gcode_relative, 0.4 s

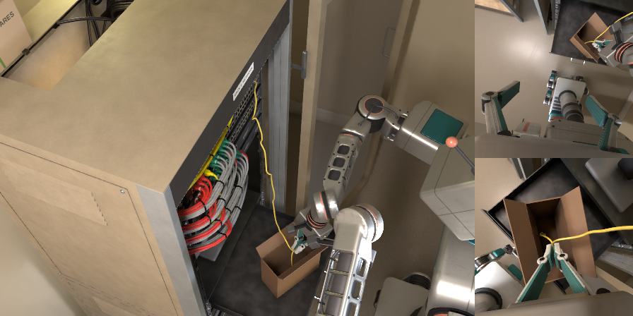R 536 27 172, 25 11 -96, 85 -50 17, 3. L 357 218 468, 0 0 -100, 0 -100 0, 144. Camera 319 782 1645, 29 -54 -79, -91 -41 -6

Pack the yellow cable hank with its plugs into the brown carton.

T1 G91 G1 X16.0 Y24.8 Z-43.8 A0.3 B7.9 C0.0 S0.5
